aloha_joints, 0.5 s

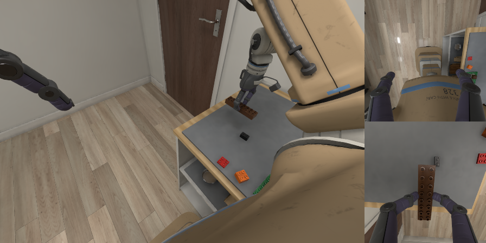R joints 130 2 115 116 51 22 60, 291 -502 118, 1 -1 -100, -4 100 -1, 24, tips 0 -20 145, 0 20 146. L joints 170 -6 -120 83 -60 81 -90, 279 51 399, 0 0 -100, 0 -100 0, 126, tips 0 75 146, 0 -74 147. Torso joints 443. Base. Head -38 48. Camera 88 -50 510, 53 -41 -74, -62 -79 0
[2.964, -0.112, -2.099, 1.443, -1.053, 1.421, -1.578, 1.00, 0.000, 0.075, 0.146, 0.000, -0.074, 0.147, 2.264, 0.027, 2.001, 2.030, 0.885, 0.389, 1.049, 0.19, 0.000, -0.020, 0.145, 0.000, 0.020, 0.146, 0.443, 0.000, 0.000, 0.000, -0.663, 0.836]

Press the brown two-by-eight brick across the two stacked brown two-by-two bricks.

[2.964, -0.113, -2.098, 1.441, -1.053, 1.420, -1.577, 1.00, 0.000, 0.075, 0.146, 0.000, -0.074, 0.147, 2.291, -0.070, 2.050, 2.160, 0.863, 0.351, 1.085, 0.08, 0.000, 0.013, 0.127, 0.000, -0.026, 0.117, 0.443, 0.000, 0.000, 0.000, -0.663, 0.836]
